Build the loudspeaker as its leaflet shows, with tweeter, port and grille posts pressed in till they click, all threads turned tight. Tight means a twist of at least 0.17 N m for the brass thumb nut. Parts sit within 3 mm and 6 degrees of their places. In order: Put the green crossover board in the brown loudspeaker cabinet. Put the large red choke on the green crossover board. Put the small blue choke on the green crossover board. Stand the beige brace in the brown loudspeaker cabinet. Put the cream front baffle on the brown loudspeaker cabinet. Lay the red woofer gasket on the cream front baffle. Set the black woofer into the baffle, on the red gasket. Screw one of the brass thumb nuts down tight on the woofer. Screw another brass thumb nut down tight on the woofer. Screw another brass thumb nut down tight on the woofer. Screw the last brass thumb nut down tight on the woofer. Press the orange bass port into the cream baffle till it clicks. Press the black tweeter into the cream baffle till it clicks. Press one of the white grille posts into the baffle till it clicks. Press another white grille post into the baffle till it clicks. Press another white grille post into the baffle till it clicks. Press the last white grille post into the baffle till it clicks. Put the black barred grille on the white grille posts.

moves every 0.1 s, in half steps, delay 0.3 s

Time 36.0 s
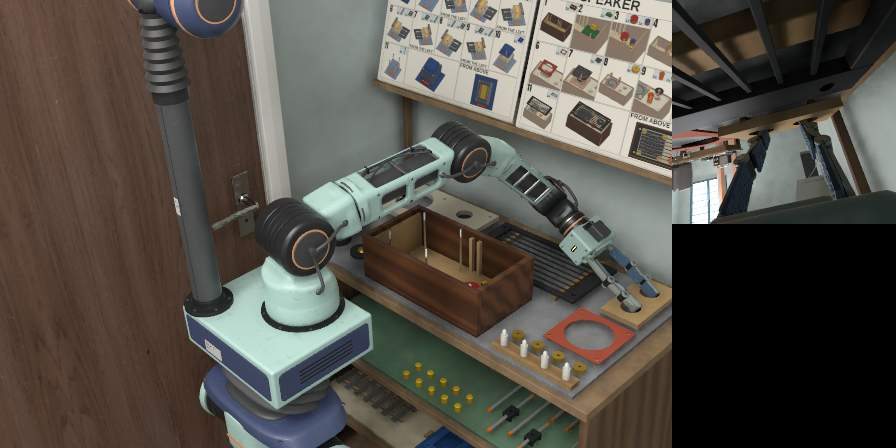C531 R635766607558550436574500567053e543678604

hold
hold
hold
hold
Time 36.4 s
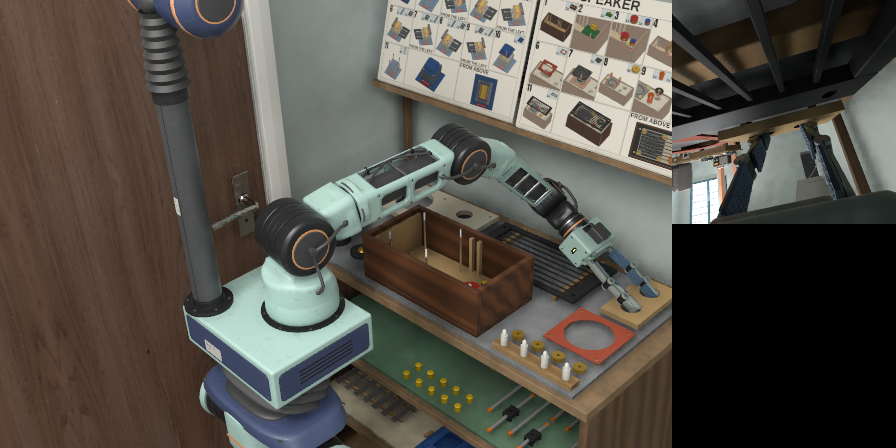C531 R635766607558550436574500567038e543678604

hold
hold
hold
R498496499500500500490
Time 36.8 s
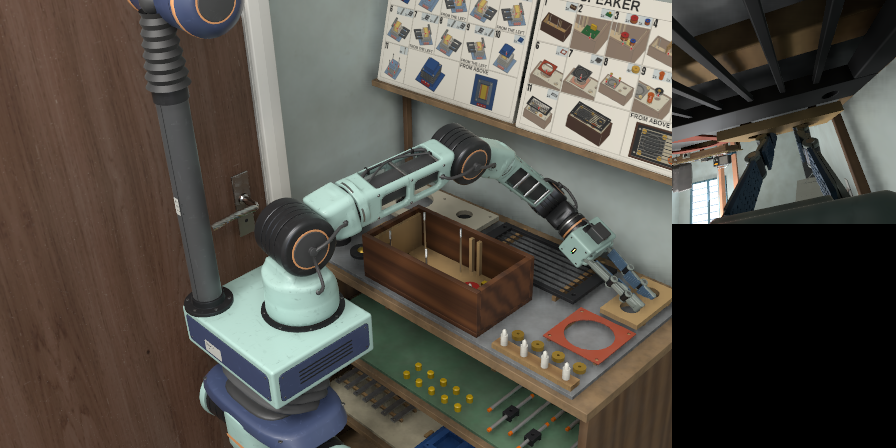C531 R635766607558550436574500567029e543678604

R490482493
R481464483
R468444470
R456426462e490398470
R446416461502502504500e480386464
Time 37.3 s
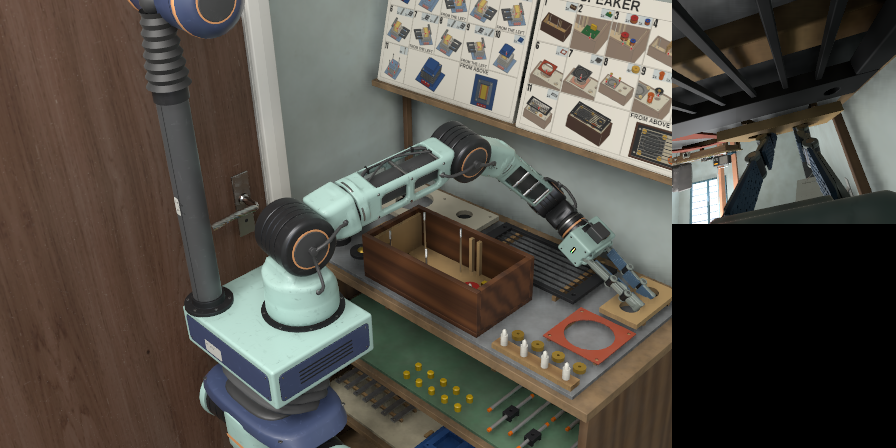C531 R632762605559550436574500568029e542671603

R438420465505502506500e470390464
R427424477510502510500e462390458
R417430490515502514500
R412440506519502517500
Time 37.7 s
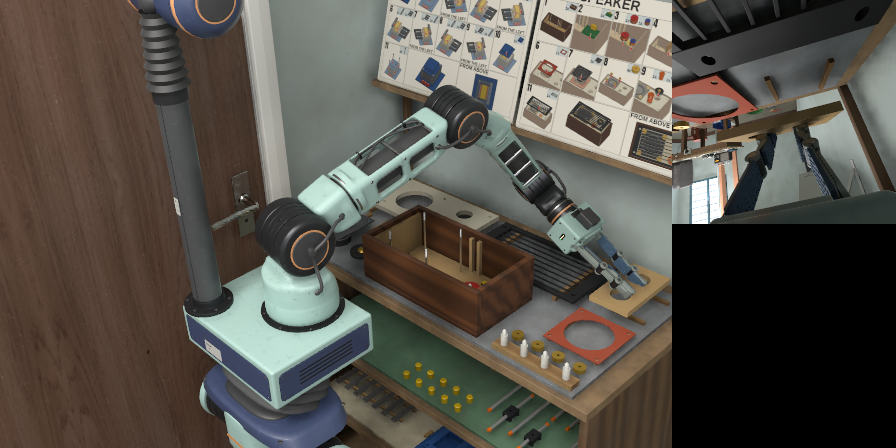C531 R622746597558552438573500568029e538647596

R410454519524502521500
R411468527526502525500
R414478537528500526500
R417484542529500525500
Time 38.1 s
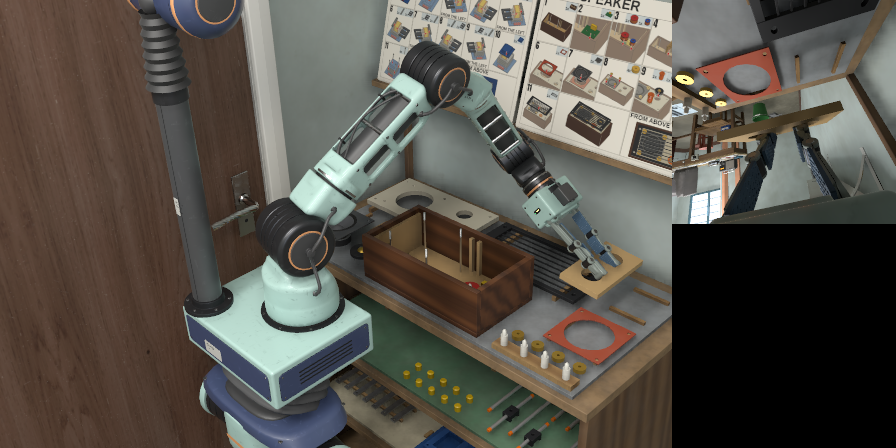C531 R605735597552565445573499568029e527626586

R420488545529500525500
R422490546528498526500
R421492548529498528500
R419490546531500526500e479476459
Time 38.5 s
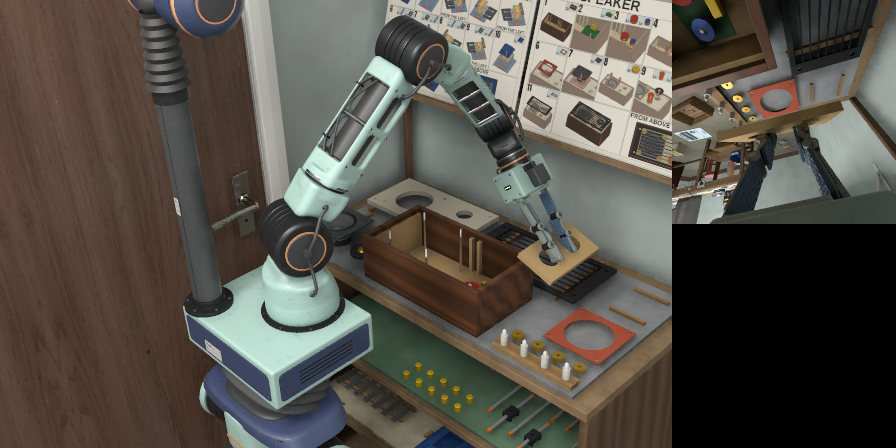C531 R585730605537585462574498568029e518615576

R419490546531500526500
R421490548531500526500
R419490549531498526500
R421488548531498526500
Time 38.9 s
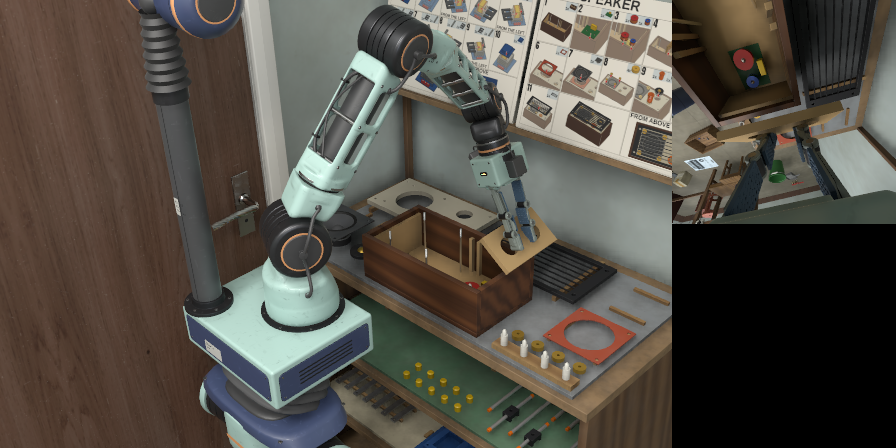C531 R570728613523595478574497567029e513609568

R423488547529500525500
R432494543526500522500
R445504536521498519500
R465518523515498514500
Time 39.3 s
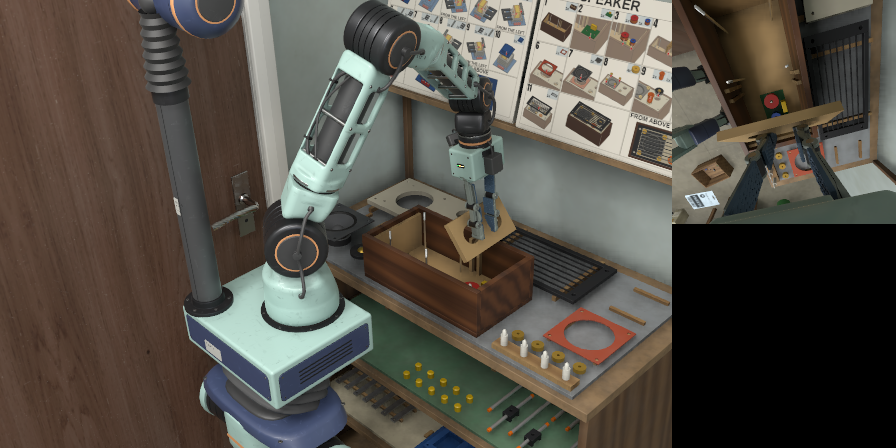C531 R550726623504600502574496567029e508606562

R480526513508500509500
R494520505
hold
hold
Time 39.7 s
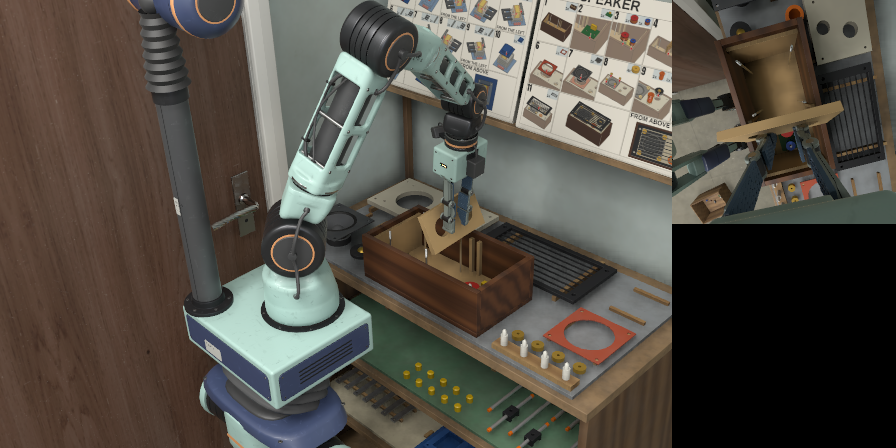C531 R542729628494599512574497567029e510607559

hold
R498514503
R496526505
R496522502
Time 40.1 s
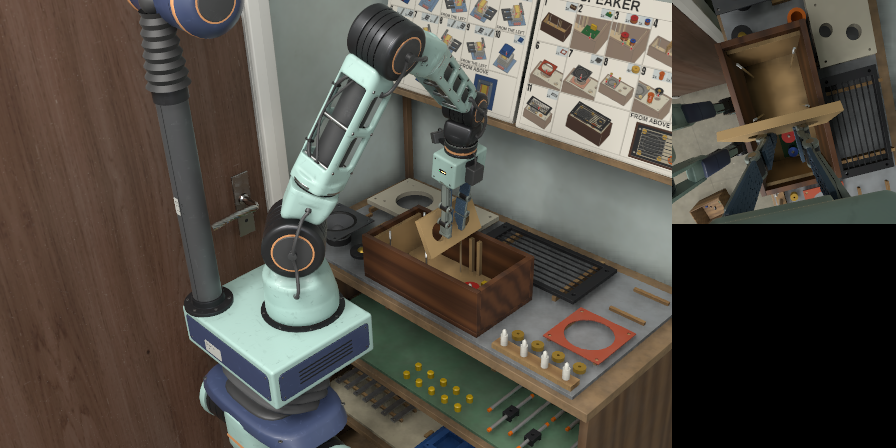C531 R542730628493599513574497567029e511607559

R497508498
R498506496499498502500
R500510500496498505500
R502514501496500505500
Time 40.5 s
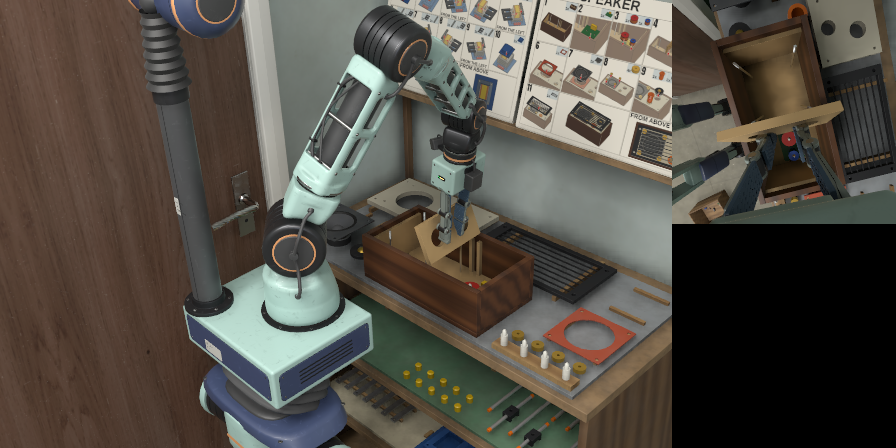C531 R541734628493599513574496567029e513608560

R500514503498500503500
R500510503499500502500
R500506503
R498502503
